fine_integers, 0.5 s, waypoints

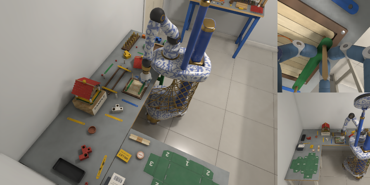R 232 278 42, -1 1 -100, -97 24 1, 17, tips 0 -20 133, 12 8 131, -11 9 131. Base. Camera 140 1222 1183, 9 -59 -80, -98 -19 3
23170,27814,4229,19367,-24711,-225,1695,0,-2003,13304,1249,849,13126,-1149,851,13144,0,0,0

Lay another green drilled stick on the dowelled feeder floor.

23175,27833,1478,19385,-24744,-219,212,0,-1617,13020,1245,572,13040,-1027,608,13084,0,-5,1
